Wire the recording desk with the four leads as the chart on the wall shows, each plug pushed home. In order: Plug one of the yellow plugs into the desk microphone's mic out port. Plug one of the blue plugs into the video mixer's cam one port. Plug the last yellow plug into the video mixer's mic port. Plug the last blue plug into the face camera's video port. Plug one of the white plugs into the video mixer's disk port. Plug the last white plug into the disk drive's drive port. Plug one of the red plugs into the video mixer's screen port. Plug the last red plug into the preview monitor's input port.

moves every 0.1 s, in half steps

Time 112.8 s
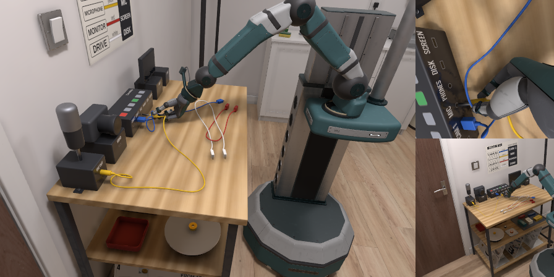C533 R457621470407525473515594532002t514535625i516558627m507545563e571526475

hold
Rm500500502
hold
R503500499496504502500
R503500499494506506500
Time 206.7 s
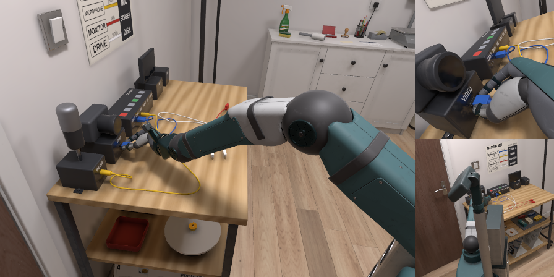C533 R444619419410544504507505600006t513533624i515564626m507545562e543548338

Rt503517494i502483494
Rt504519493i503481494
Rt505523491i504478492
R494500498i504477492
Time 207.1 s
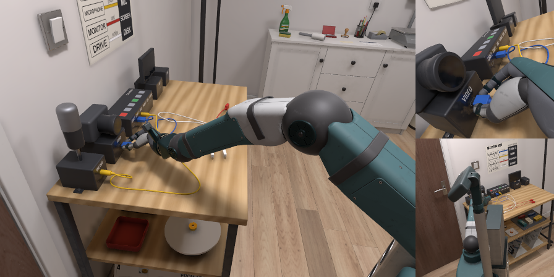C533 R444619419410544504507505600005t513534623i516564626m507545562e543548338

R489502495t504521492i503475490
R486502493500498500500i503475490
R486502493
R486502493
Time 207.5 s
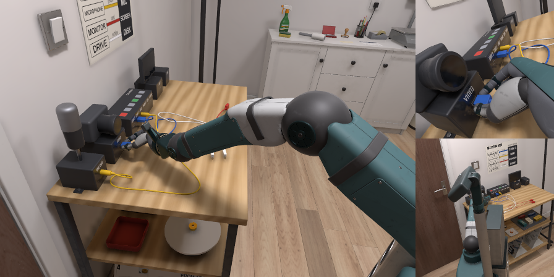C533 R443619419410544504507505600005t512535623i515564626m507545562e543549338

hold
hold
R484504494
R478504493500498500500
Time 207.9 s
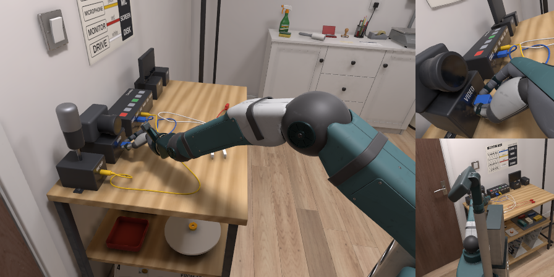C533 R442619419410544504506505600005t512535623i515565626m507545562e543549338

R477504492
R477504492500498500500
hold
hold
